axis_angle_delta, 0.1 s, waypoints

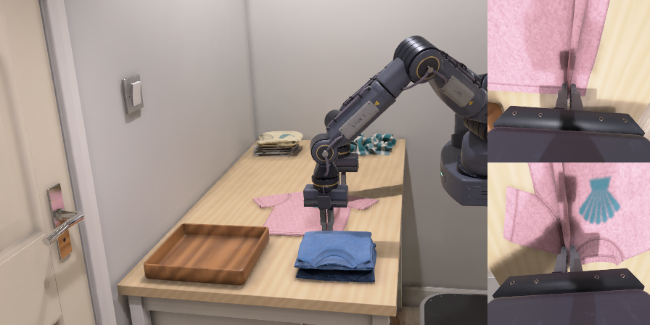R 479 160 14, 0 0 -100, 100 0 0, 5. L 478 452 15, 0 0 -100, -100 -1 0, 4. Base. Camera 257 1844 634, 29 -91 -28, -96 -28 -8

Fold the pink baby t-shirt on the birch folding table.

right position: -0.1 -0.1 1.5; rotation: 0.51 0.63 -0.58 0.2; gripper: 0.6
left position: -0.1 -0.1 1.6; rotation: -0.65 -0.48 0.59 0.1; gripper: 0.0
base: 0.0 0.1 0.1
